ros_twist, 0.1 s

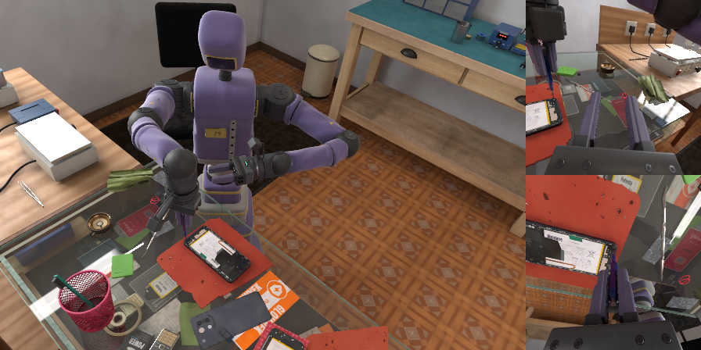R 477 -89 89, 0 -1 -100, -36 -93 1, 9. L 338 -22 103, 26 -97 0, -97 -26 0, 28. Camera 1036 -11 788, -71 11 -69, 7 99 9

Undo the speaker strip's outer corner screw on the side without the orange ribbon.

right_twist: {linear: {x: 0.000, y: 0.000, z: 0.000}, angular: {x: 0.00, y: 0.01, z: -2.06}}
right_gripper: {position: 0.000}
left_twist: {linear: {x: 0.000, y: 0.000, z: 0.000}, angular: {x: 0.00, y: 0.00, z: 0.00}}
left_gripper: {position: 0.028}
